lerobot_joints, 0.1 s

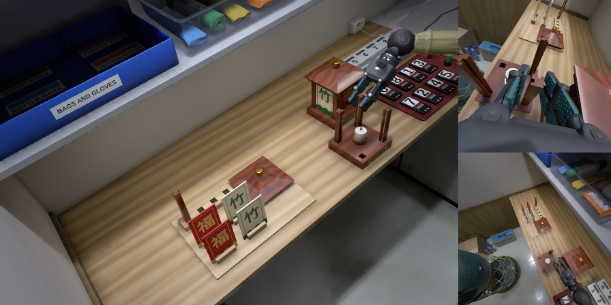R joints 84 65 96 103 134 60 -63, 730 -219 1049, 2 81 -58, 100 -2 1, 32. Torso joints 645. Camera 133 641 1901, 62 -34 -71, -61 -77 -17
{"j1.pos": 84.3, "j2.pos": 64.5, "j3.pos": 96.3, "j4.pos": 103.1, "j5.pos": 134.2, "j6.pos": 59.6, "j7.pos": -63.3, "grip.pos": 29, "t1.pos": 645.4}

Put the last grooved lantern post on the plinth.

{"j1.pos": 85.5, "j2.pos": 64.5, "j3.pos": 96.6, "j4.pos": 103.1, "j5.pos": 134.5, "j6.pos": 60.4, "j7.pos": -62.2, "grip.pos": 32, "t1.pos": 645.5}
